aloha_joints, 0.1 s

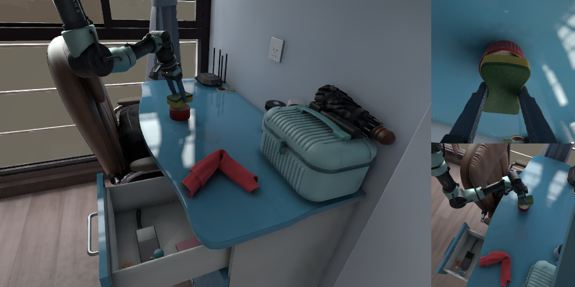R joints -122 -13 79 100 6 -78 18, 410 215 843, 31 17 -93, -46 89 0, 45. Torso joints 734. Camera 151 -763 1240, 35 78 -52, 93 -37 6
[-2.136, -0.225, 1.376, 1.749, 0.112, -1.356, 0.317, 0.56, 0.734]

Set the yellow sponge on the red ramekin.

[-2.141, -0.236, 1.357, 1.687, 0.115, -1.288, 0.335, 0.55, 0.734]
